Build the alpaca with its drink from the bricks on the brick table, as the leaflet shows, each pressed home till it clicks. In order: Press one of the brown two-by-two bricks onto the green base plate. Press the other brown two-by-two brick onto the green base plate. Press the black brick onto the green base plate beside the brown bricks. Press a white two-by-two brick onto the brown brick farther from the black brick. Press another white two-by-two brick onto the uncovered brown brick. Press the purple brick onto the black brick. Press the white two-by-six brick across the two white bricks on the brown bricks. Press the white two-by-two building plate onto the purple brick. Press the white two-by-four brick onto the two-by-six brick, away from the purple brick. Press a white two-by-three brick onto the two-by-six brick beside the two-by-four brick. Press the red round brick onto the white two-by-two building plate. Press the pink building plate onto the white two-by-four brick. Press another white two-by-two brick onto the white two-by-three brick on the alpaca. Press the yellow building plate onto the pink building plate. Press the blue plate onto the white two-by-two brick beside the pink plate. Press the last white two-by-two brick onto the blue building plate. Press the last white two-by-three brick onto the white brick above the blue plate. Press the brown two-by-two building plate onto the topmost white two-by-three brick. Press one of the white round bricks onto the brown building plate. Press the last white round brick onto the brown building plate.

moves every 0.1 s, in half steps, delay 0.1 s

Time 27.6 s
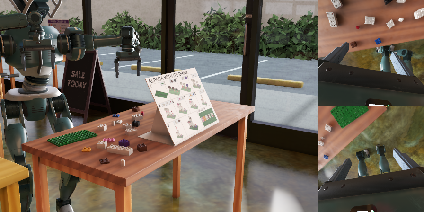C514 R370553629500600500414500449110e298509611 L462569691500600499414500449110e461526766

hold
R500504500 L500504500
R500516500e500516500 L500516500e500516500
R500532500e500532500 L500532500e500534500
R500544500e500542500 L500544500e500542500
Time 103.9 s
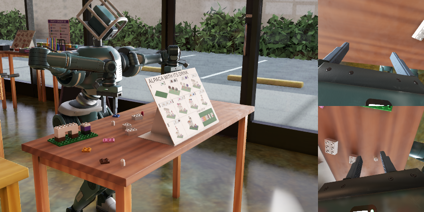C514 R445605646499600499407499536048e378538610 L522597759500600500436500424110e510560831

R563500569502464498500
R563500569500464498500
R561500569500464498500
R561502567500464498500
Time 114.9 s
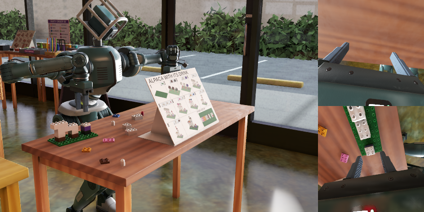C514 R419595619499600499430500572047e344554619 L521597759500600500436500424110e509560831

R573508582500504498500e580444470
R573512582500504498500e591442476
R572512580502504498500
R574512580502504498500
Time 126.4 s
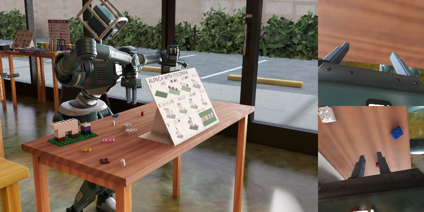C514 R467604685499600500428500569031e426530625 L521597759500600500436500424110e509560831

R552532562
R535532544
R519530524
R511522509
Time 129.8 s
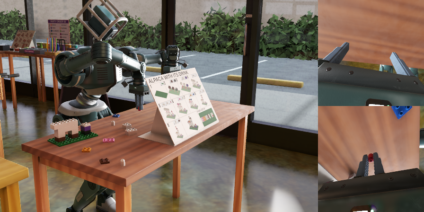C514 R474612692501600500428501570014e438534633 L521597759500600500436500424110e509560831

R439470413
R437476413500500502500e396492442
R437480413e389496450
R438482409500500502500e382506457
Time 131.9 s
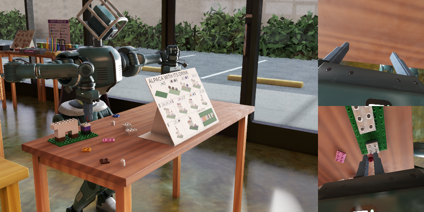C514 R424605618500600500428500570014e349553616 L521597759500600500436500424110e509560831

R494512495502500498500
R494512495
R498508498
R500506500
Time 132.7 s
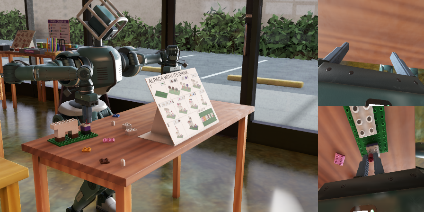C514 R423609617501600501428500570014e348554617 L521597759500600500436500424110e509560831

R500514500
R500516500
R500520500
hold
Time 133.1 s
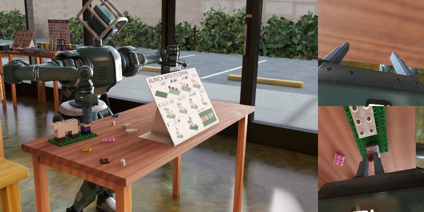C514 R423609617501600501428500570014e348554616 L521597759500600500436500424110e509560831

hold
R500510500
R500502500502500500510
R500500500
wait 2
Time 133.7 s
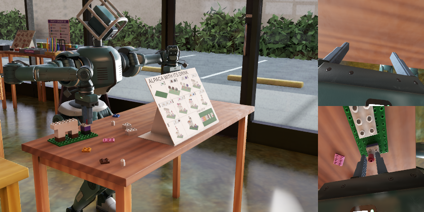C514 R423609617500600502428499570024e348555616 L521597759500600500436500424110e509560831

hold
hold
R500488500
R502476500500502500500
R509458493500510500500
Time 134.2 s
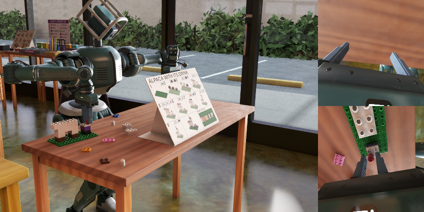C514 R423608617500600502428499570024e348554617 L521597759500600500436500424110e509560831

R518446484498518500523e521474492
R535464472498526500500e536468486
R549490461500534500500e548472481
R551510459500536500500e550478481
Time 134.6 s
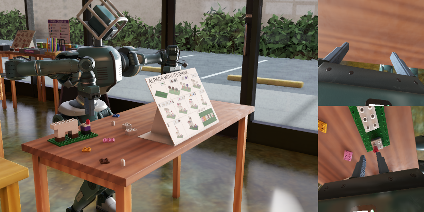C514 R427599614501600501438500578033e352550615 L521597759500600500436500424110e509560831

R547518461498536500500e546482485
R544524463498536500500
R544528463498534500500
R544536465498534500500
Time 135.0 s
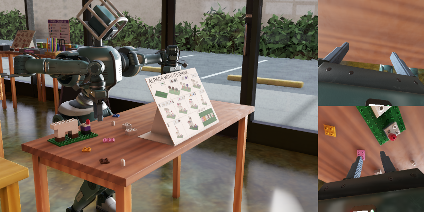C514 R438602605500600500462500592047e363546611 L521597759500600500436500424110e509560831

R542540466498532500500
R529540475500526500500
R516536486500516500500
R507524495498508500500
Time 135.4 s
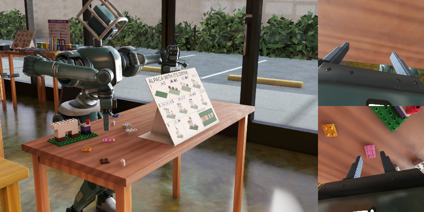C514 R447611599500600500484500599047e373546609 L521597759500600500436500424110e509560831

R502514498
R500506500
hold
hold
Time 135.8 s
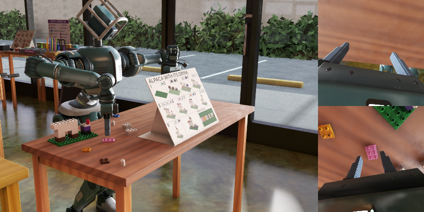C514 R448615598500600499488501599047e374547608 L521597759500600500436500424110e509560831

R502508500
R502518502502500498500
R502528502
R502530502
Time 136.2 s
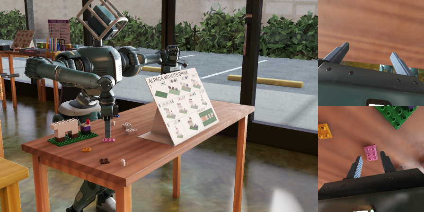C514 R448617598500600500488500599047e375548608 L521597759500600500436500424110e509560831

R504526502
R502520500
R500514498
R498508500
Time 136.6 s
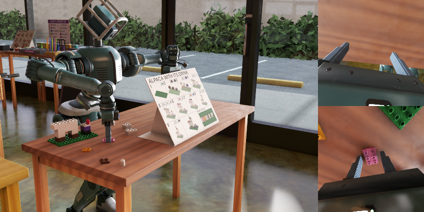C514 R448623598501600500488500599047e376550608 L521597759500600500436500424110e509560831

R500504500
hold
R500500500
R500498500500500500460
R500498500500500500460
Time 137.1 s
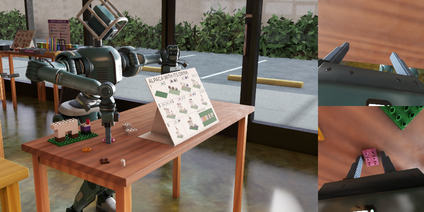C514 R448624598501600500488500599047e376550608 L521597759500600500436500424110e509560831

R500500500500500500460
R500500500500500500463
hold
hold
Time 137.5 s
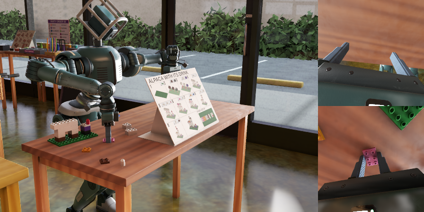C514 R448623598501600500488500599031e376550608 L521597759500600500436500424110e509560831

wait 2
R500488500500498500500e498488502
R498474500500496500500
R492450501500490500500
R480432500500482500500
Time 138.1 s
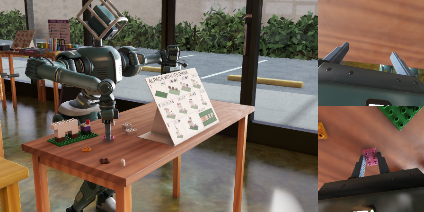C514 R448619598500600500485500599031e375548608 L521597759500600500436500424110e509560831

R458422497500474500500
R436426497500468502500
R422438497502464502500
R414452497502464502500
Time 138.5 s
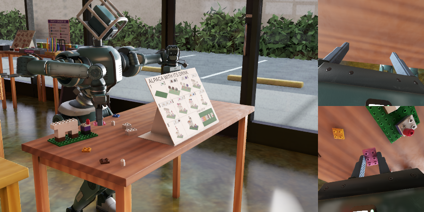C514 R437603598501600500465500594031e365546610 L521597759500600500436500424110e509560831

R408464496500464502500
R404472494500464500500
R400478493500464500500
R400486493500468502500
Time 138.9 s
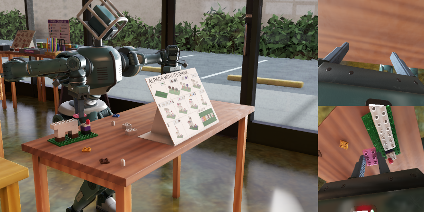C514 R417595596501600500440501580031e348552617 L521597759500600500436500424110e509560831

R418504495502476502500
R442520496500484502500
R470526499500490502500
R492522499
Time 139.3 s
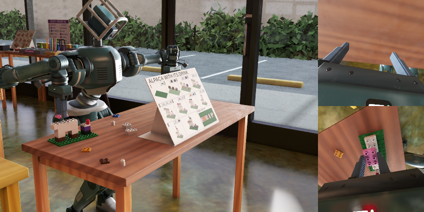C514 R401596595500600500428500569031e335561625 L521597759500600500436500424110e509560831

R500514500
hold
hold
hold
R498504502
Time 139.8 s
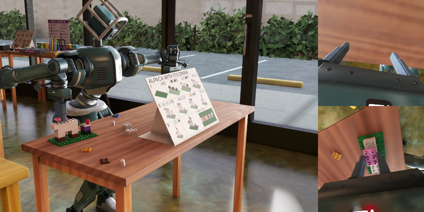C514 R400599595500600500427500569031e334562626 L521597759500600500436500424110e509560831

R496508504502502500500
R496510504
R498508502
R500508500
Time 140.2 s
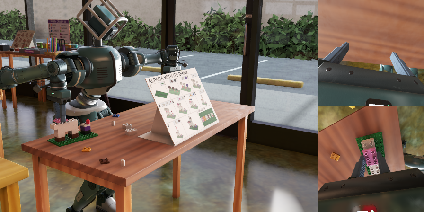C514 R400600596500600501428499569031e334563626 L521597759500600500436500424110e509560831

R500508500
R500508500
R500508500
R500516500
